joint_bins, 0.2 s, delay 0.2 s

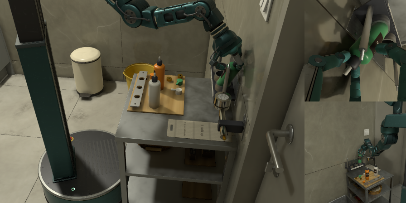R joints 42 47 64 -5 -64 -126, 602 -400 224, 53 12 -84, -12 99 7, 43, tips 0 -20 153, 43 25 152, -17 10 153. Torso joints 736. Base. Camera 53 -1251 773, 21 77 -60, 97 -26 1

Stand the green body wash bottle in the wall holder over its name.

126 123 138 127 128 124 60 128 129 128 128 128 128 128 128 128 128 128 128 128
